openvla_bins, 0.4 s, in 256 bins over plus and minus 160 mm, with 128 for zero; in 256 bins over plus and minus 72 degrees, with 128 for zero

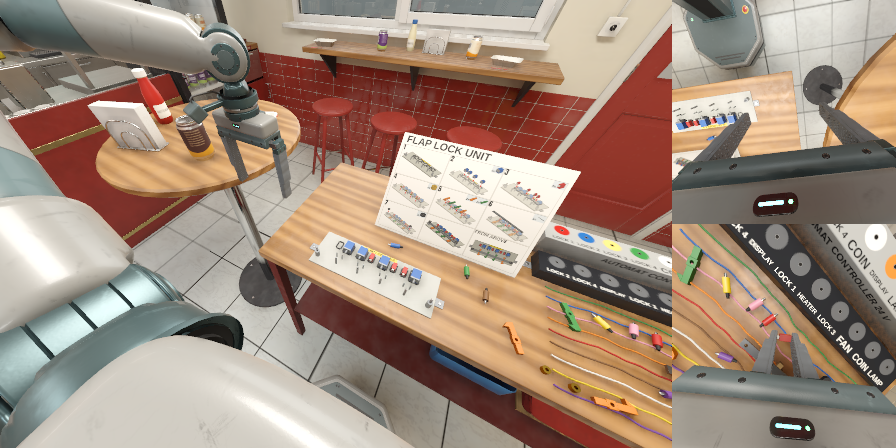R 776 257 464, 5 47 88, 99 -16 3, 25. L -178 -101 553, 0 67 74, -88 -35 32, 128. Base. Camera 574, 0 -67 -74

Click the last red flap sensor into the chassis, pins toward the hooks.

48 101 145 127 120 119 0 128 128 128 128 128 128 255 128 128 128
